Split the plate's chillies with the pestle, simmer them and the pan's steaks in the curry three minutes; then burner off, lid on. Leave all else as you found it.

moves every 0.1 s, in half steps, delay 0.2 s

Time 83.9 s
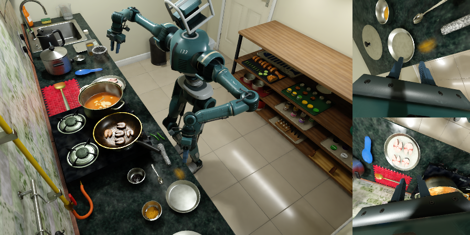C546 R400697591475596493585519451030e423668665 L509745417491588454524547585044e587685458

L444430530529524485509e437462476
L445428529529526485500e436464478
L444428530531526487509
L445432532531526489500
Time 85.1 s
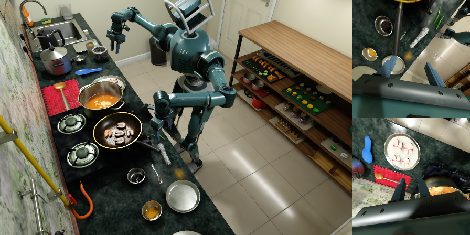C546 R400697591475596493585519451030e423668665 L485714430500600500563500578075e556671450

hold
B501499496
B503496484
B507491468
B510485452
B512482440
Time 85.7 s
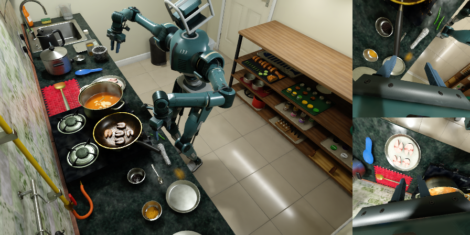C546 R400697595474596494584519448030e425668670 L479714432500600500565500576075e548671449

B513480433
B513480432
B513481436
B511483444
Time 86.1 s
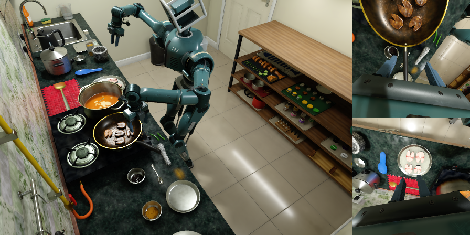C546 R395697621474596498573519434030e435668692 L444714447501600500578500563075e514671452

B509487457
B506492473
hold
hold
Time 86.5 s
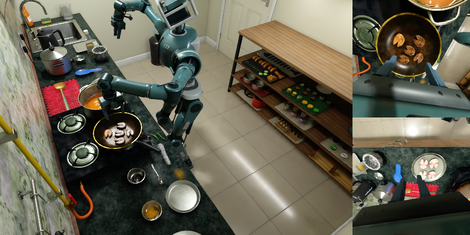C546 R396697644474597502562518424030e444668706 L417714464501600499587500550075e490671457

hold
hold
hold
hold
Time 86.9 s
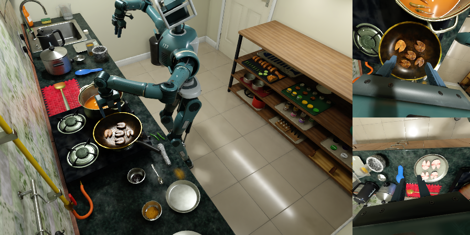C546 R396697645474596502561519423030e444668706 L417714464500600500587500550075e490671457

hold
hold
hold
hold
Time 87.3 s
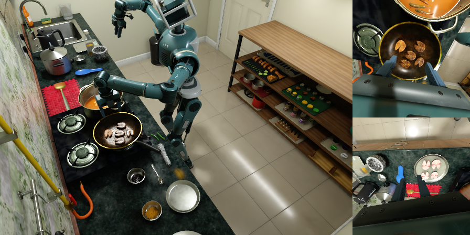C546 R396697645474596502561519423030e444668706 L417714465500600500587500549075e490671457

hold
L504514505500508500500
L508532512500518500497
L513550518500528500500
L514560522500534500497
L517564522500536500500
